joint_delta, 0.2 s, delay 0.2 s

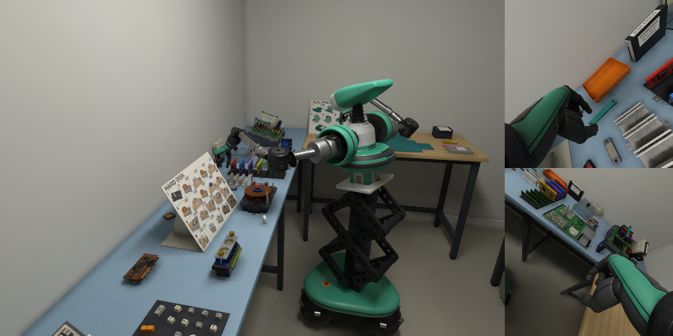R joints 127 113 -87 125 108 -85 -14, 334 -398 227, 0 0 -100, 87 50 0, 15, tips 15 26 124, 16 68 125, 6 44 75, -10 40 66, -21 39 60. L joints 83 72 -66 89 61 -72 43, 584 456 126, -1 0 -100, -91 -42 1, 12, tips 15 -28 124, 15 -66 126, 6 -43 74, -10 -40 66, -21 -39 59. Torso joints 232. Base. Camera -698 1517 762, 66 -66 -37, -71 -70 -2

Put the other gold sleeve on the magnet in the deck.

R500500500500500500500499t500500500i500500500m500500500r500500500l500500500 L478441498270508601388501t500500500i500500500m500500500r500500500l500500500 B500500500
